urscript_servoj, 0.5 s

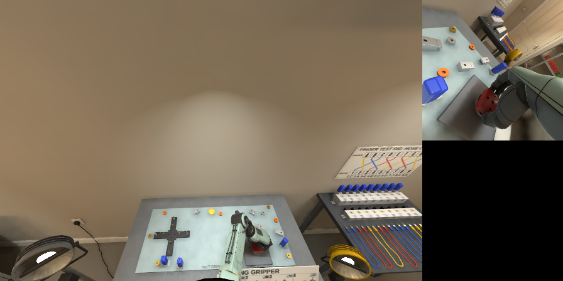R joints 15 8 73 -39 -80 71, 473 -235 74, -22 -2 -98, 11 -99 0, 51, tips 20 20 149, 31 90 150, 9 90 150, -14 51 67. Torso joints 834. Base. Camera 117 6 1069, 80 5 -60, 7 -100 0
servoj([0.2623, 0.1379, 1.2827, -0.6841, -1.3983, 1.2411])
rq_move(143)
set_thumb([0.020, 0.020, 0.149])
set_index([0.031, 0.090, 0.150])
set_middle([0.009, 0.090, 0.150])
set_ring([-0.014, 0.051, 0.067])
set_torso([0.834])
set_base([0.000, 0.000, 0.0000])

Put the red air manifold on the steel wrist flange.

servoj([0.2631, 0.1395, 1.2739, -0.6847, -1.3915, 1.2461])
rq_move(138)
set_thumb([0.020, 0.019, 0.149])
set_index([0.031, 0.091, 0.150])
set_middle([0.008, 0.091, 0.150])
set_base([0.000, 0.000, 0.0001])
